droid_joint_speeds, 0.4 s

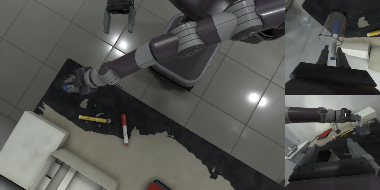R joints 71 18 83 88 -97 -85 -168, 321 -272 164, 90 44 -7, 39 -85 -37, 94. L joints -41 84 0 36 52 10 -46, 603 -326 124, 50 -62 -60, 69 70 -15, 28. Torso joints 686. Camera 559 -17 1004, -8 -5 -100, -52 86 0

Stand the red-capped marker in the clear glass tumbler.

[0.00, 0.00, 0.00, 0.00, 0.00, 0.00, 0.00, 0.00, 0.01, -0.54, 0.71, -0.08, 0.44, -0.04, -0.46, 0.71, 0.000]
